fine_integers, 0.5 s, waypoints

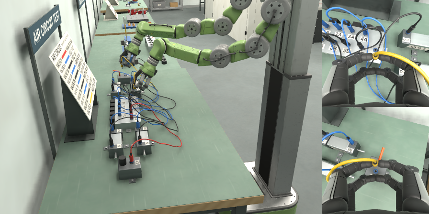R 735 -378 109, 54 20 -82, 34 -94 0, 7, tips 19 -12 130, 18 12 131, -18 5 130, -18 -6 130. L 677 -47 91, 57 10 -82, 17 -99 0, 7, tips 19 12 130, 18 -12 131, -18 -5 130, -18 5 130. Base. Camera 727 1464 709, -10 -89 -44, -99 13 -4
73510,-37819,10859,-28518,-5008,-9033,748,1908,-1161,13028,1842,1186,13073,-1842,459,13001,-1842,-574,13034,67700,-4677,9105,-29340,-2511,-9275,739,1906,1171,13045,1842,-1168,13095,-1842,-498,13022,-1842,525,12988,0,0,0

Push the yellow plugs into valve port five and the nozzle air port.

72017,-38427,8259,-28561,-5059,-8939,0,1886,-193,12458,1842,-303,12254,-1842,-843,12230,-1842,751,12259,69589,-4122,7105,-29374,-2461,-9112,0,1880,189,12466,1842,331,12230,-1842,816,12176,-1842,-783,12245,15,0,-1
